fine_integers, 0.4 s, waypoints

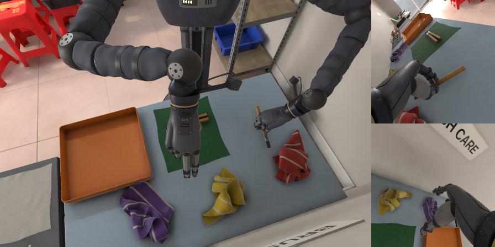R 611 -14 323, 0 0 -100, 100 0 0, 96, tips 15 -12 123, 24 105 124, 6 106 125, -10 40 66, -21 39 59. L 400 274 52, 0 0 -100, -15 99 0, 8, tips 15 -34 124, 24 -57 125, 6 -57 125, -10 -42 56, -22 -42 51. Base. Camera 797 -7 847, -45 -4 -89, -3 100 -3
61061,-1374,32272,-22219,-22207,23,9600,1504,-1230,12298,2392,10535,12436,605,10631,12533,-1017,4019,6618,-2109,3878,5949,39953,27385,5215,2314,-31298,23,829,1471,-3390,12390,2408,-5697,12525,591,-5741,12549,-1048,-4231,5579,-2213,-4230,5092,0,0,0

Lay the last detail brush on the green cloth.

61052,-1382,32280,-22221,-22209,22,9600,1492,-1200,12307,2356,10552,12429,544,10632,12533,-1035,4062,6630,-2107,3861,5977,39246,19654,6447,9077,-30053,-34,0,1596,-4647,11980,2229,-5049,12361,555,-5080,12253,-1070,-4255,5567,-2171,-4230,5076,0,1,0
